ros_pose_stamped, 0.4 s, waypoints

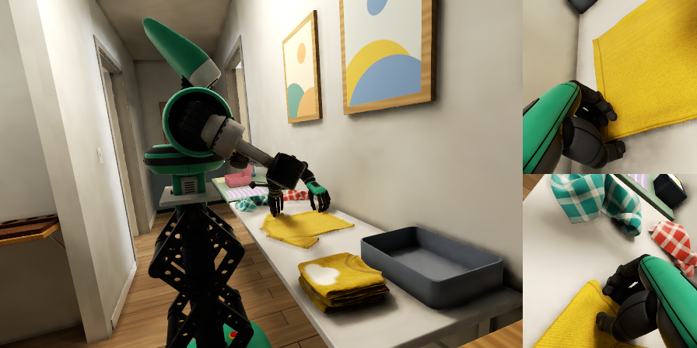R 348 172 15, 1 -1 -100, 26 97 -1, 24, tips 15 28 124, 21 66 125, 4 68 125, -12 65 122, -28 67 109. L 554 112 15, 2 -1 -100, -22 98 -2, 29, tips 15 -24 125, 21 -67 125, 4 -69 125, -12 -70 122, -28 -72 109. Base. Camera -28 -964 408, 28 95 -16, 95 -29 -9
right_pose: {position: {x: 0.3476, y: 0.1718, z: 0.0148}, orientation: {x: 0.131, y: 0.991, z: -0.006, w: 0.007}}
right_gripper: {position: 0.0243}
right_thumb: {thumb_x: 0.0145, thumb_y: 0.0278, thumb_z: 0.1236}
right_index: {index_x: 0.0211, index_y: 0.0665, index_z: 0.1246}
right_middle: {middle_x: 0.0041, middle_y: 0.0676, middle_z: 0.1249}
right_ring: {ring_x: -0.0120, ring_y: 0.0652, ring_z: 0.1216}
right_little: {little_x: -0.0280, little_y: 0.0673, little_z: 0.1095}
left_pose: {position: {x: 0.5538, y: 0.1123, z: 0.0154}, orientation: {x: -0.111, y: 0.994, z: -0.007, w: 0.008}}
left_gripper: {position: 0.0290}
left_thumb: {thumb_x: 0.0147, thumb_y: -0.0240, thumb_z: 0.1246}
left_index: {index_x: 0.0207, index_y: -0.0674, index_z: 0.1252}
left_middle: {middle_x: 0.0041, middle_y: -0.0686, middle_z: 0.1251}
left_ring: {ring_x: -0.0122, ring_y: -0.0700, ring_z: 0.1216}
left_little: {little_x: -0.0277, little_y: -0.0724, little_z: 0.1088}
base: {forward: 0.0000, left: 0.0000, turn_left: 0.000}

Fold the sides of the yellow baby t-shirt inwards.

right_pose: {position: {x: 0.3481, y: 0.1715, z: 0.0110}, orientation: {x: 0.136, y: 0.991, z: -0.007, w: 0.005}}
right_gripper: {position: 0.0203}
right_thumb: {thumb_x: 0.0155, thumb_y: 0.0298, thumb_z: 0.1239}
right_index: {index_x: 0.0206, index_y: 0.0648, index_z: 0.1250}
right_middle: {middle_x: 0.0041, middle_y: 0.0653, middle_z: 0.1252}
right_ring: {ring_x: -0.0120, ring_y: 0.0607, ring_z: 0.1216}
right_little: {little_x: -0.0271, little_y: 0.0627, little_z: 0.1094}
left_pose: {position: {x: 0.5530, y: 0.1132, z: 0.0112}, orientation: {x: -0.111, y: 0.994, z: -0.004, w: 0.006}}
left_gripper: {position: 0.0319}
left_thumb: {thumb_x: 0.0145, thumb_y: -0.0239, thumb_z: 0.1247}
left_index: {index_x: 0.0217, index_y: -0.0714, index_z: 0.1261}
left_middle: {middle_x: 0.0041, middle_y: -0.0708, middle_z: 0.1259}
left_ring: {ring_x: -0.0122, ring_y: -0.0699, ring_z: 0.1216}
left_little: {little_x: -0.0277, little_y: -0.0723, little_z: 0.1088}
base: {forward: 0.0002, left: 0.0001, turn_left: 0.000}
